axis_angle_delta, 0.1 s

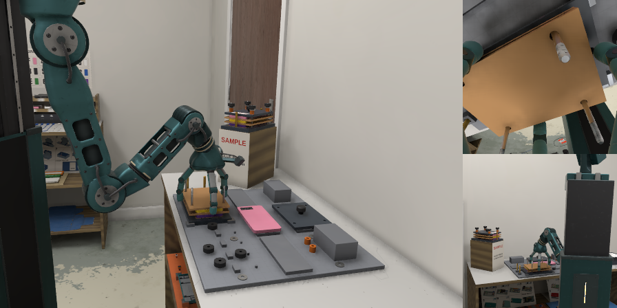R 343 232 52, 0 0 -100, -52 -85 0, 130, tips 0 -74 153, 61 35 154, -66 38 153. Base. Camera 567 -718 425, -16 96 -24, 98 17 3

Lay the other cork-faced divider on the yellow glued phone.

position: 0.0 0.0 0.0; gripper: 13.7; thumb: 0.0 -0.4 0.0; index: 0.4 0.2 -0.1; middle: -0.2 0.1 0.0
base: 0.0 0.0 0.0
